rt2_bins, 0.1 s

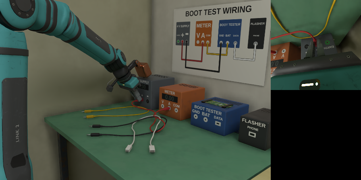R 592 441 51, 55 16 -82, -27 96 0, 9. Camera 152 -617 344, 36 91 -22, 93 -37 0

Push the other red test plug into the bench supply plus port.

0 129 128 127 128 128 128 254
